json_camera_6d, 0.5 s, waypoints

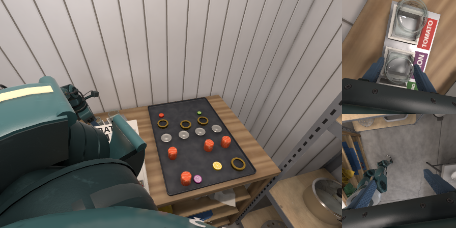R 339 386 -133, 0 75 67, 35 63 -70, 110. L -372 47 807, 21 62 75, 59 54 -61, 67. Base. Head 50 42. Camera 636, 0 -74 -67
{"right": {"position": [0.339, 0.386, -0.133], "rotation": [0.937, -0.232, 0.261, 0.349, 0.625, -0.698], "gripper": 0.110}, "left": {"position": [-0.372, 0.047, 0.807], "rotation": [0.781, -0.571, 0.254, 0.589, 0.536, -0.605], "gripper": 0.067}, "base": [0.000, 0.000, 0.000], "head": [0.872, 0.731]}

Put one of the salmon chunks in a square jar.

{"right": {"position": [0.338, 0.387, -0.133], "rotation": [0.937, -0.232, 0.261, 0.349, 0.625, -0.698], "gripper": 0.110}, "left": {"position": [-0.360, -0.003, 0.760], "rotation": [0.782, -0.567, 0.259, 0.589, 0.535, -0.605], "gripper": 0.067}, "base": [0.000, 0.000, 0.000], "head": [0.870, 0.731]}
